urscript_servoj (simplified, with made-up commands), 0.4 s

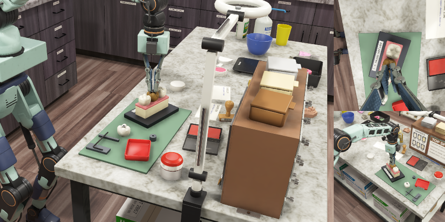R joints -5 47 -8 64 6 68 72, 660 10 121, 2 0 -100, 96 27 2, 6. Torso joints 394. Base. Camera 1164 -1109 701, -33 81 -48, 92 40 5
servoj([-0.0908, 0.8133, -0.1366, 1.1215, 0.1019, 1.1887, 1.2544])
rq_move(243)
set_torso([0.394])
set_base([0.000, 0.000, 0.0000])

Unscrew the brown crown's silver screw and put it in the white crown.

servoj([0.0203, 0.8163, 0.0660, 1.1093, -0.0501, 1.2000, 0.4353])
rq_move(255)
